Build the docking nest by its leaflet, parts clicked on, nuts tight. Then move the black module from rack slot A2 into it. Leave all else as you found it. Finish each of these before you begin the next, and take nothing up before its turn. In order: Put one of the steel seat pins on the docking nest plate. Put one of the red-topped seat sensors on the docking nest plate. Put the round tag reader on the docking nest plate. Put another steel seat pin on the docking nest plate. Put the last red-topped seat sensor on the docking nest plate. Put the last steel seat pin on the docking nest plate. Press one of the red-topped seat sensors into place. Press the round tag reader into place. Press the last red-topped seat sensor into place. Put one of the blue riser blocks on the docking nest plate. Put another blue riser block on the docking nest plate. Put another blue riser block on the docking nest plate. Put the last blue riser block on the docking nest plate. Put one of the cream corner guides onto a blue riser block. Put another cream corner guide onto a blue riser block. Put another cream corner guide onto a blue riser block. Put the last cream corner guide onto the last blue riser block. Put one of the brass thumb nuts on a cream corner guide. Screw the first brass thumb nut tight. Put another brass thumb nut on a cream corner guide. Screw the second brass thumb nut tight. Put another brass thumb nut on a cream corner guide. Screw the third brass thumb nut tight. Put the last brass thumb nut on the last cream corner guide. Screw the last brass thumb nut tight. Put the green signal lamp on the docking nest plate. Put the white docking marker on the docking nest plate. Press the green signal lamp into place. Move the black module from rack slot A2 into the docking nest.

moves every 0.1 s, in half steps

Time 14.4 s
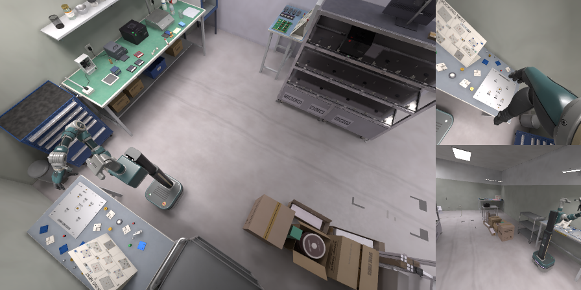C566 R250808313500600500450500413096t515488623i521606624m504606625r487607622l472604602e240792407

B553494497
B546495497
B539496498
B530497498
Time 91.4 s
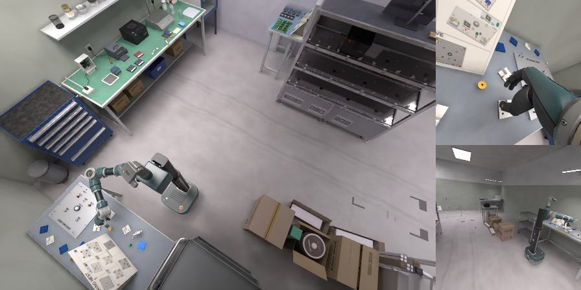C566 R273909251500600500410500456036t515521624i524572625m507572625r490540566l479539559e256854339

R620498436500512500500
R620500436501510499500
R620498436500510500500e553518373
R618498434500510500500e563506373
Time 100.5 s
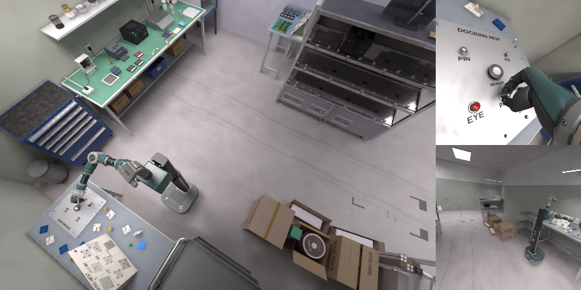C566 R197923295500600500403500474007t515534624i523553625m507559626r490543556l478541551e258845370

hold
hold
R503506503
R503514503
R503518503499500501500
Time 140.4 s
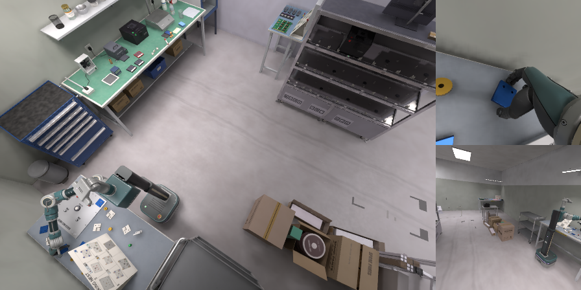C566 R183932198500600500417500445069t515505625i524588625m507590625r490540566l479539559e200846287

Rt500504500i500495500m500495500
Rt499504500i500495500m500495500
Rt499504500i500495500m500495500
Rt500504500i500495500m500495500
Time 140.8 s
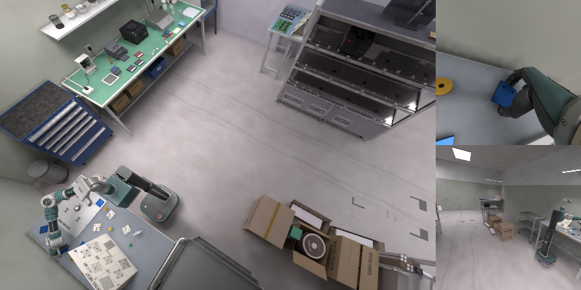C566 R183932198500600500417500444059t515510625i524581625m506585625r490540566l479539559e200846287

Rt500504500i500501500m500495500
Rt500499500i500501500m500495500
Rm500495500
Rm500495500
Rt500502500i500499500m500499500
Rt501508500i500496500m500497500r500500499l500500499
Rt501514499i499494500m500494499r500500497l500500497
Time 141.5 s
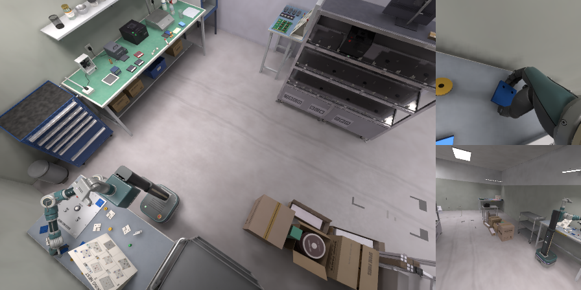C566 R183931198500600500417500444056t515511625i524581625m507582625r490540566l479539559e200846287

Rt501515498i499493499m500493498l501500497
Rt501515498i499492499m499491498r500500497
Ri499491499r500500497l501501498
Rl501501498
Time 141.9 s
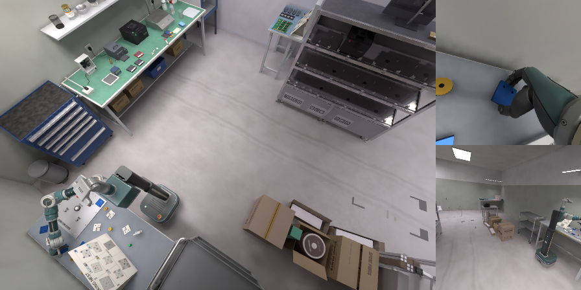C566 R183932198500600500417500444053t515513624i523581625m506581625r490540562l479539555e200846287

Rt500514498r500500497l500500498
Rr500500497l500500498
R501496501
R501474501r500501497l500501498
R501446501500502500500
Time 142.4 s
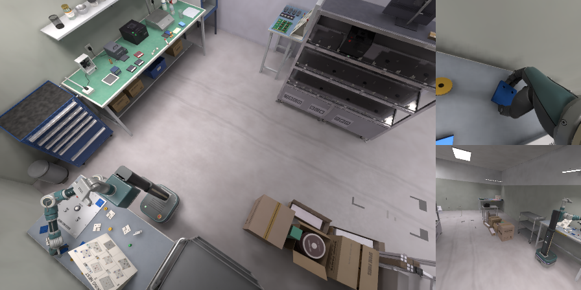C566 R183931199500600500417500445053t515512624i523580625m506580625r490540559l479540553e200845287

R501420501500506500500e496460510
R498412509500514500500m500492499r499501499l500501499e496454513
R483418531500530500500
R466434556500542500500
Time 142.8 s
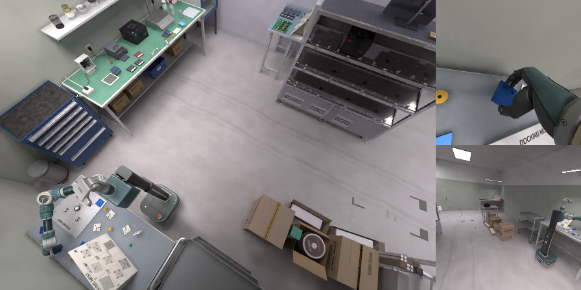C566 R183916200500600500413500450053t515512624i523580625m506580625r490542557l479541551e198837291

R449460581500546500500r500501499l500501500
R440482594500542500500e483490558
R436496601501538501500
R436498601501538501500
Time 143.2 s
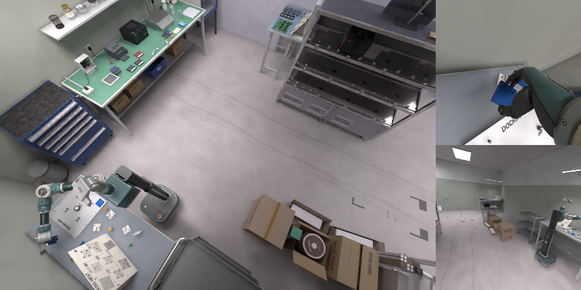C566 R170909219500600500402500482053t515512624i523580625m506580625r490543556l478542551e195834303

R438498602503538500500
R438498602501538499500e492502563
R438498602500536500500
R438498602501536501500t499515498i500493499
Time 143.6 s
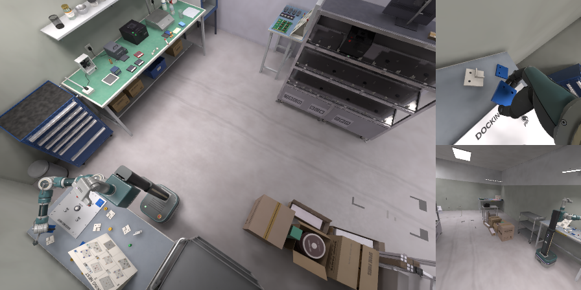C566 R157910239501600500400501508053t515512624i523580625m506580625r490543556l478542551e193835316

R438496602501538501500
R437498600501538501500
R441508592501538501500e500506533
R450520579501536501500
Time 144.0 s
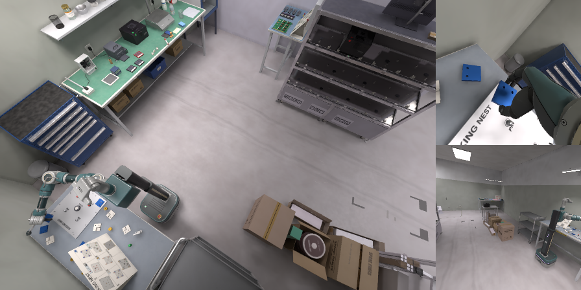C566 R144910260500600500406500534053t513512624i524580625m506580625r490543556l478542551e193837327

R469534553500532500500t502515499m500492498
R489544528500524500500
R499530507
R503510500501504501500
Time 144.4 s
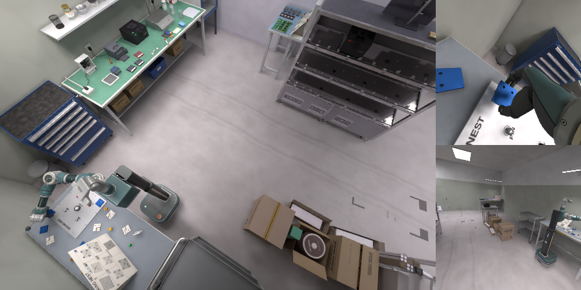C566 R140918267501600500413500549053t514512624i524580625m506580625r490543556l478542551e193840326

hold
hold
hold
R501504501499502499500
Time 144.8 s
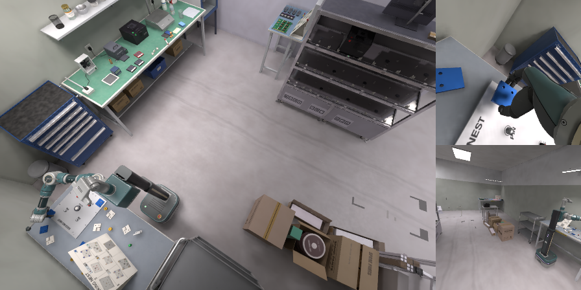C566 R140918267500600501413500550053t514512624i524580625m506580625r490543556l478542551e193840326

R501510501499506499500
R501512501
R503510500
R504514501
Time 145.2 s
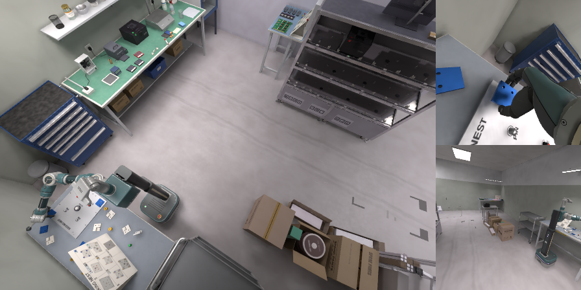C566 R140920267501600500415501552053t514512624i524580625m506580625r490543556l478542551e193840324

R504520501
R504524501
R503524500
R503522500
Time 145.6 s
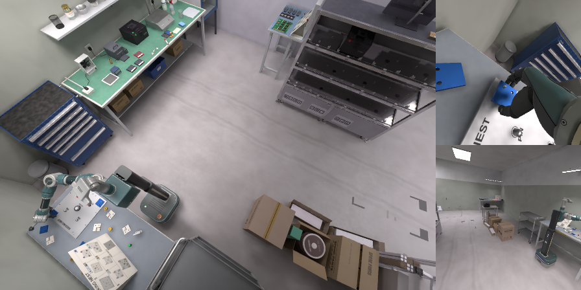C566 R140926267501600500415501552053t514512624i524580625m506580625r490543556l478542551e193842323

R501520501
R503512503
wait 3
Rt501512499i500495500m500495499
Rt500504500i500498500m500498500
Rt500499500i500501500m500501500
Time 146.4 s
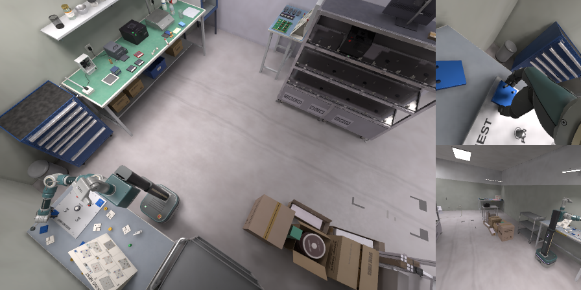C566 R140928267501600500415501552055t514511624i524580625m506580625r490543556l478542551e193843322

Rt500499500i500501500m500501500
Rt500499500i500502500m500502500
Rt500498500i500503500m500503500
Rt500495500i500507500m500507500r500499501l500499501
Rt501491500i500511500m500511500r500497503l500500503
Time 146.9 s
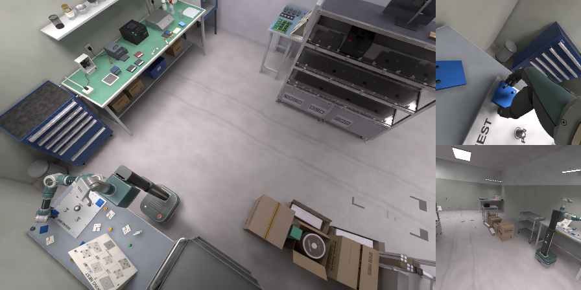C566 R140928267501600500415501552065t514506624i524586625m506585625r490542557l478542551e193843322

Rt501493500m500511500r500498506l500499504
Rt501497500i500504500m500509500r500499504l501498506
Rm500502500r500500503
Rm500498500r500500502l500500502
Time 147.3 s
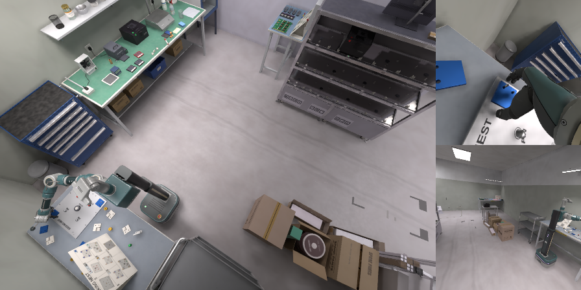C566 R140928267501600500415501552077t515501624i524592625m506595625r490540562l479540558e193843322

R503492500r500500502l500500502
R503470500r500500502
R503442500500498500500r500500502e502476513
R508428497500490500500r500500502
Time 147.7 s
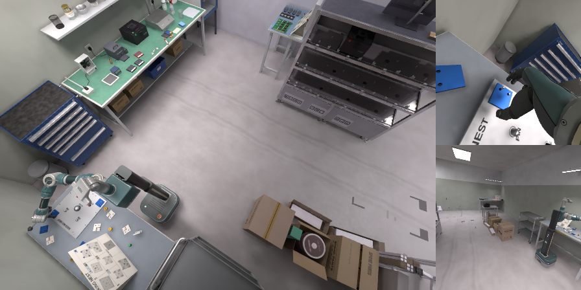C566 R140921267501600500414501551076t515501624i524592625m506593625r490540565l478540559e193841324

R514428494500478500500r500500502l501499501
R519446490500458500500
R522464485500442500500
R536478475501434499500
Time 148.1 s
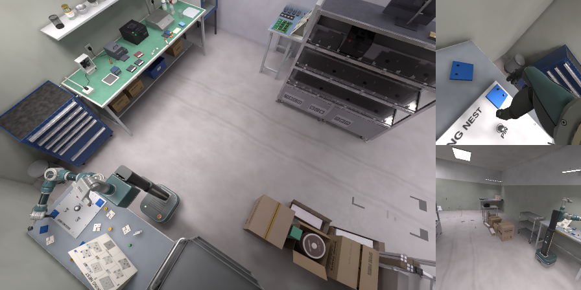C566 R143911264501600501402501522076t515501624i524592625m506593625r490540566l479539560e194838333

R551480465500434497500
R564486455499434499500
R571494451497432500500e505496521
R574500448500432500500e504496517
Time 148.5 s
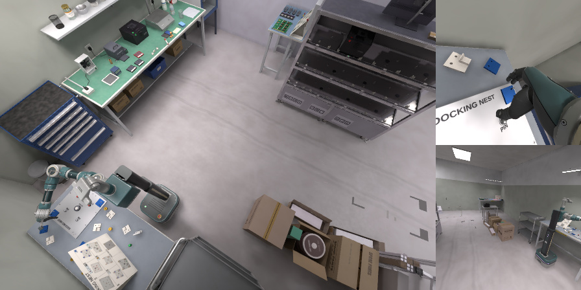C566 R156910255501600501403501475076t515501624i524592625m506593625r490540566l479539560e195838339

R572500449499434499500e502500507
R572500449499434499500
R572498449499432499500
R572498449499432499500
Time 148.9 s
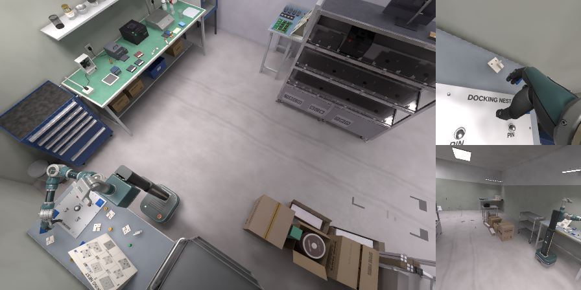C566 R168910245501600502422502438076t515501624i524592625m506593625r490540566l479539560e195838340

R574498448499434499500
R574500448499434499500
R572500449499432499500e496486469
R572498449499432499500e495484461
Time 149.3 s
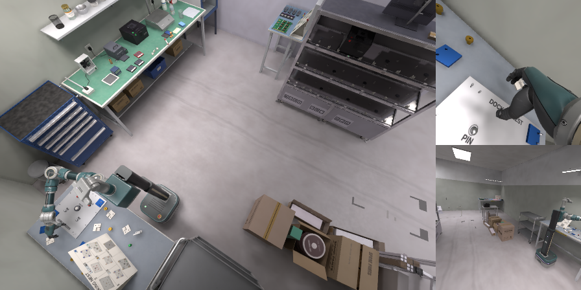C566 R182910235501600502459502409076t515501624i524592625m506593625r490540566l479539560e194837335

R571496448499434499500e495490455
R572498449499434499500
R572500449499434499500
R572500449499432499500
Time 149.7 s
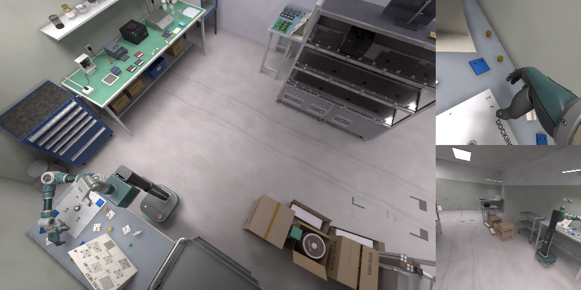C566 R198910223500600501510501400076t515501624i524592625m506592625r490540566l479539560e193836325

R574500448500432500500
R574498448499432499500
R574500451499432499500e506520425
R570504452497432500500e510524420
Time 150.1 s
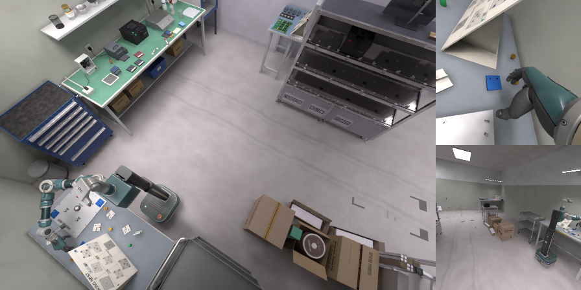C566 R212910212500600501554501416076t515501624i524592625m506592625r490540566l479539560e193839310

R566506454497432500500e515528414
R560512460499436499500e520530421
R548516468499444499500
R530526481500454500500
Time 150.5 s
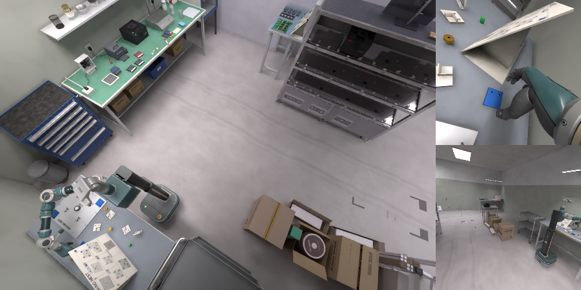C566 R222912204501600500584500446076t515501624i524592625m506592625r490540566l479539560e197844294

R514532494500464500500
R504524501499478501500
hold
hold
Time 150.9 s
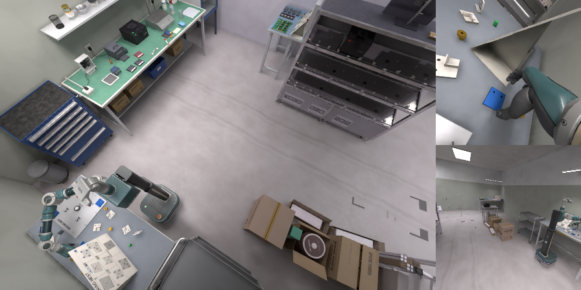C566 R223916204500600500591500458076t515501624i524592625m506592625r490540566l479539560e199848289

R503498500500500500500
hold
hold
R501524501
